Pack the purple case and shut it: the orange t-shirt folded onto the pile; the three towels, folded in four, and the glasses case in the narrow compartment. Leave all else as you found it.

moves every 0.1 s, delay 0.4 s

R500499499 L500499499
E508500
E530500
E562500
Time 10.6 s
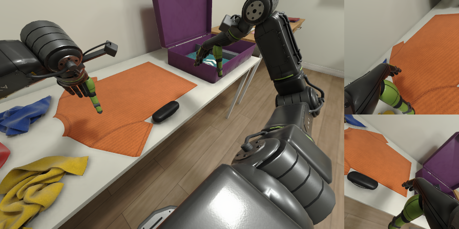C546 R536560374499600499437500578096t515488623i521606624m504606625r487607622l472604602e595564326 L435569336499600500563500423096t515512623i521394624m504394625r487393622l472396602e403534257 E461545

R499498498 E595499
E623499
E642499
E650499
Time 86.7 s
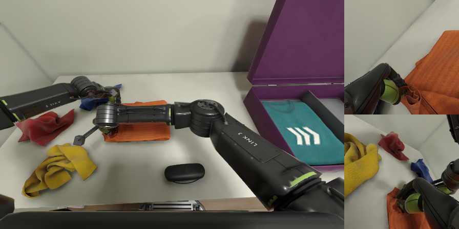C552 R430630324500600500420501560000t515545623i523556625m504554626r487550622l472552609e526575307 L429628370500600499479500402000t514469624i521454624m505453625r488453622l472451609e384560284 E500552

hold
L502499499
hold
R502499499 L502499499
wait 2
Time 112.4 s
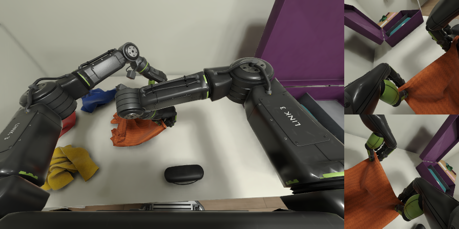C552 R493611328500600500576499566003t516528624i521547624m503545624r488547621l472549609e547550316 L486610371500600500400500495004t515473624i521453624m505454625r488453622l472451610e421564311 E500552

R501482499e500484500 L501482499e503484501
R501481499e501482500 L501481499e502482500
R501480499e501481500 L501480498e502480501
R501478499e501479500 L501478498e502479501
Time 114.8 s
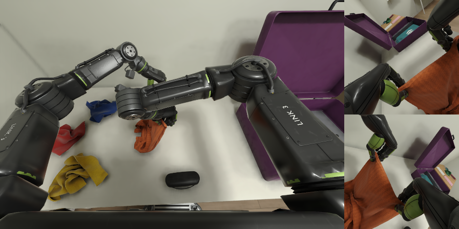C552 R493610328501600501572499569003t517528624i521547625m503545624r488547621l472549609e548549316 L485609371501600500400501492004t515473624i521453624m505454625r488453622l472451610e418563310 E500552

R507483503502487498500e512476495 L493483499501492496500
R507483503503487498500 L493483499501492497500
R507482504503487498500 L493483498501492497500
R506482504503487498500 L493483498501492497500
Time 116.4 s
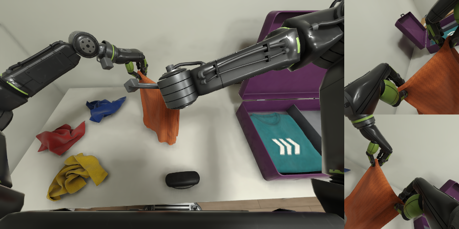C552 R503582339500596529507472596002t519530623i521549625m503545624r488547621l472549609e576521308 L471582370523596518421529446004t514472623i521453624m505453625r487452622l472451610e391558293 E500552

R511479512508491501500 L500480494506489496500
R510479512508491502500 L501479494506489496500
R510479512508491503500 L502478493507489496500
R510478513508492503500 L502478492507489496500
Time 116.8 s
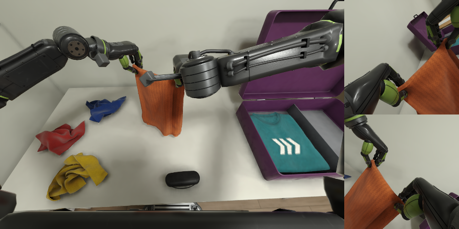C552 R507573345496592538491462592002t520530623i522549625m503545624r488547621l472549609e588519303 L469573368528592527433539436004t513472623i521453624m505453626r487452622l472451610e386554288 E500552

R510477514508492503500e521504488 L502478492507489496500
R510477515507492503500e519503488 L503478492507490495500
R509479515507492502500 L503479492506490496500
R508482513507493502500 L504482493505491497500
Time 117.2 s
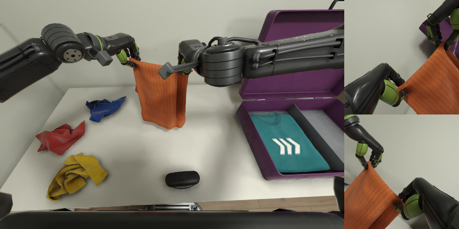C552 R510564352487587548478450584001t521531623i522549625m503545624r488547621l472549609e598521298 L469564366528587542449550430004t513472623i521453624m505453626r487452622l472451610e384553285 E500552

R507484510505495502500 L504484495504493497500
R505488507503496502500 L503489496503495498500
R503493503502498501500 L501493497
hold
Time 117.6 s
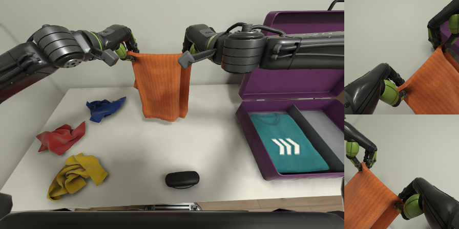C552 R514556359478581555470441575001t521531623i522549625m503545624r488547621l472549609e606523293 L470556363526580554464560428004t513472623i521453624m505453626r487452622l472451610e383553285 E500552

R500498499 L499499498
hold
hold
R501499499
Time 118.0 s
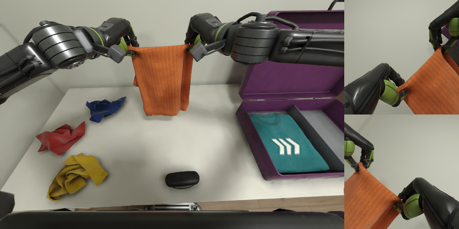C552 R515551362473577558467436570001t521531623i522549625m503545624r488547621l472549609e609525291 L471551362524577559471564429004t513472623i521453625m505453626r487452622l472451610e385553287 E500552

hold
hold
hold
hold
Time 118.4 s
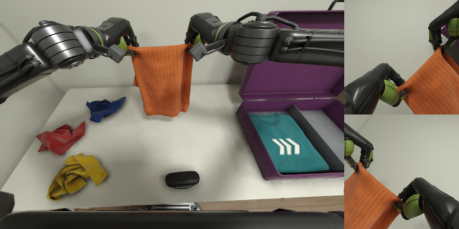C552 R515551362473577558467436570001t521531623i522549625m503545624r488547621l472549609e609525291 L471551362524577559471564429004t513472623i521453625m505453626r487452622l472451610e385553287 E500552

hold
hold
hold
hold
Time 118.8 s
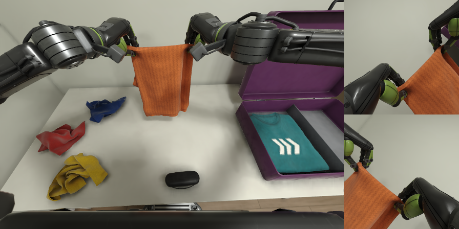C552 R515551362473577558467436570001t521531623i522549625m503545624r488547621l472549609e609525291 L471551362524577559471564429004t513472623i521453625m505453626r487452622l472451610e385553287 E500552

hold
hold
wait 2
B500498500
B499493501
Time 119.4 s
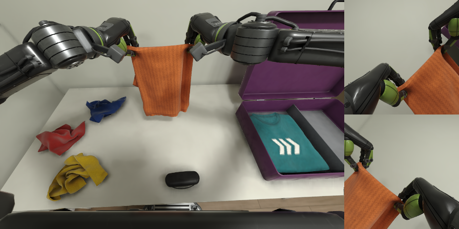C552 R515551362473577558467436570001t521531623i522549625m503545624r488547621l472549609e609525291 L471551362524577559471564429004t513472623i521453625m505453626r487452622l472451610e385553287 E500552

B498486501
L503498498501500500500 B498480501
B497473501
B496468502
B496462502
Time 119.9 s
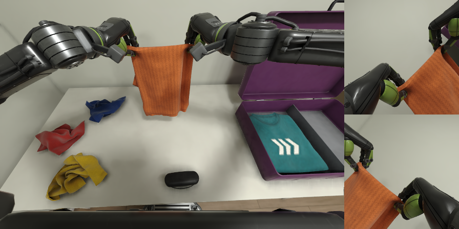C552 R515551362473577558467436570001t521531623i522549625m503545624r488547621l472549609e609525291 L471551362524577559471564429004t513472623i521453625m505453626r487452622l472451610e385553287 E500552

B496457502
B495453503
B494448503
B494445503
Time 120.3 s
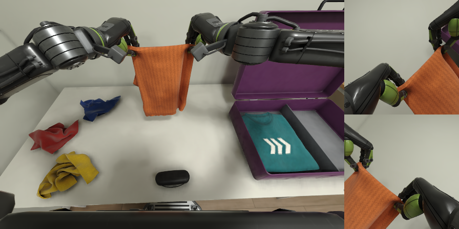C552 R516551362473577558468436570001t521531623i522549625m503545624r488547621l472549609e608525291 L471551362524576560471564429004t513472623i521453625m505453626r487452622l472451610e383553288 E500552

B493440503
B493437503
B493435503
B493434503
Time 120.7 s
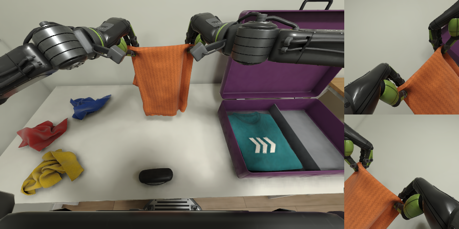C552 R515551362473577558467436570001t521531623i522550625m503545624r488547621l472549609e607525291 L471551362524576560471564429004t513472623i521453625m505453626r487452622l472451610e383553287 E500552

B492432504
B493432504
B493432504
B493433503
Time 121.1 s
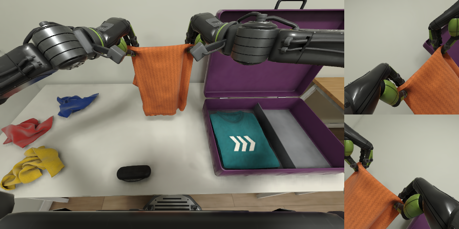C552 R515551362473577558468436570001t521531623i522549625m503545624r488547621l472549609e605525291 L471551362524576560471564429004t513472623i521453625m505453626r487452622l472451610e381553288 E500552

B492434504
B493435504
B493438503
B493441503
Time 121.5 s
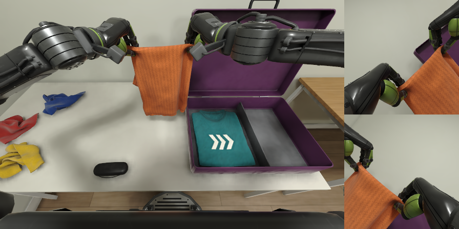C552 R515551362473577558467436570001t521531623i522549625m503545624r488547621l472549609e605525291 L471551362524576560471564429004t513472623i521453625m505453626r487452622l472451610e381553288 E500552

B494444503
B495448503
B495453502
B495457502
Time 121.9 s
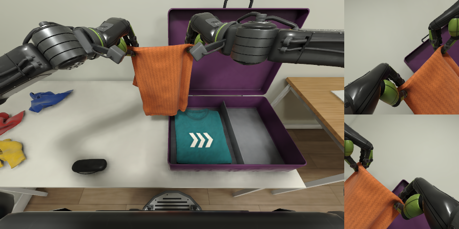C552 R515551362473577558468436570001t521531623i522549625m503545624r488547621l472549609e605525291 L470551362524577560471564429004t513472623i521453625m505453626r487452622l472451610e381553287 E500552

B496462502
B496468502
B497473502
B498480501
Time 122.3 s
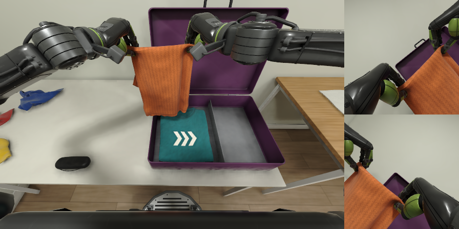C552 R515551362473577558468436570001t521531623i522549625m503545624r488547621l472549609e606525291 L470551362524577560471564429004t513472623i521453625m505453626r487452622l472451610e382553287 E500552

L497499499 B499486501
B499492500
hold
hold
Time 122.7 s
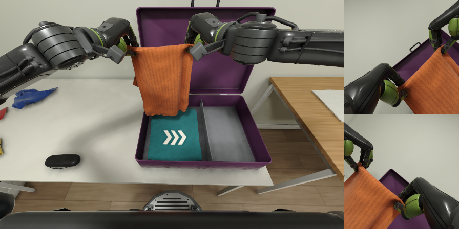C552 R515551362473577558468436570001t521531623i522550625m503545624r488547621l472549609e607525291 L470551362524576560471564429004t513472623i521453625m505453626r487452622l472451610e383553287 E500552

hold
hold
hold
hold
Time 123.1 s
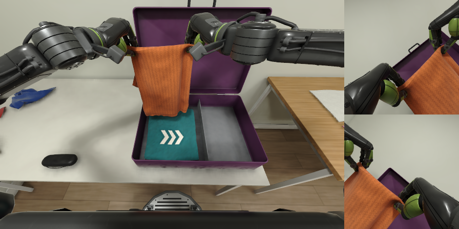C552 R515551362473577558467436570001t521531623i522550625m503545624r488547621l472549609e608525291 L470551362524577560471564429004t513472623i521453625m505453626r487452622l472451610e384553287 E500552

hold
hold
hold
hold
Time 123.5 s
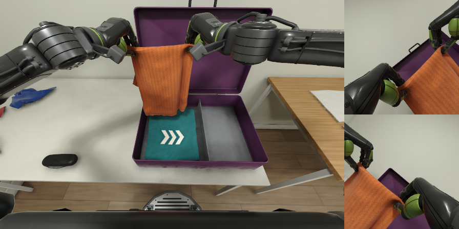C552 R515551362473577558467436570001t521531623i522550625m503545624r488547621l472549609e609525291 L471551362524576560471564429004t513472623i521453625m505453626r487452622l472451610e385553287 E500552

hold
hold
hold
hold
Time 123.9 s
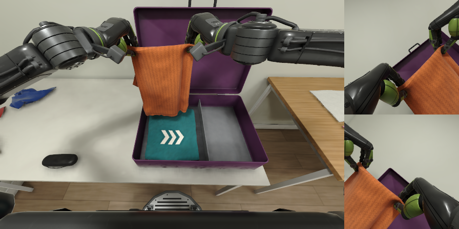C552 R515551362473577558467436570001t521531623i522550625m503545624r488547621l472549609e609525291 L471551362524576560471564429004t513472623i521453625m505453626r487452622l472451610e385553287 E500552

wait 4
R502499504499500500500 L502499504499500500500
R505499510498501499500 L505500510498500501500
R507501516498501499500 L508501516498500502500
R509502520497501499500 L509502520497500502500
